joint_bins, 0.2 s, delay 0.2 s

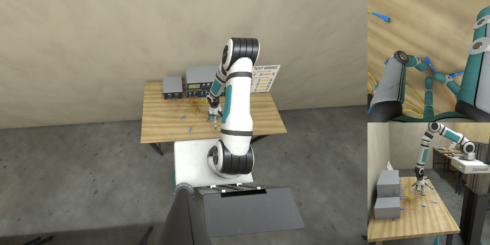R joints 7 56 113 -44 25 -27, 452 -124 34, -15 -27 -95, 46 83 -31, 24, tips 0 -20 133, 113 -37 129, 11 17 133, -12 16 132, -113 -37 129. Torso joints 867. Base. Camera 2 182 950, 41 -3 -91, -8 -100 0

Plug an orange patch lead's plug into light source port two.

128 133 125 125 127 132 39 128 128 128 128 128 128 128 128 128 128 128 128 128 128 128 128 128 128 128
